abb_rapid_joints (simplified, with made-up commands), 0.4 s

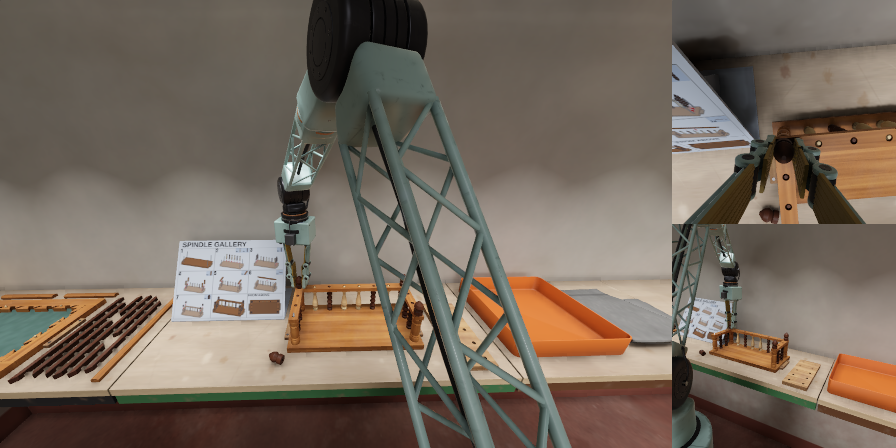R joints -4 28 99 0 53 36, 776 50 1003, 0 0 -100, -53 -85 0, 27. Torso joints 11. Base. Head -21 20. Camera 67 177 1482, 88 -34 -34, -36 -93 0
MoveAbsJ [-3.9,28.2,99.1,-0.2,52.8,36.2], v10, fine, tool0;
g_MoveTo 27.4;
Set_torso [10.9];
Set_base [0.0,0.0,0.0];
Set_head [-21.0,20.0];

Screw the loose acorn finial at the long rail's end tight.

MoveAbsJ [-3.8,28.2,99.1,0.2,52.7,40.9], v10, fine, tool0;
g_MoveTo 0.1;
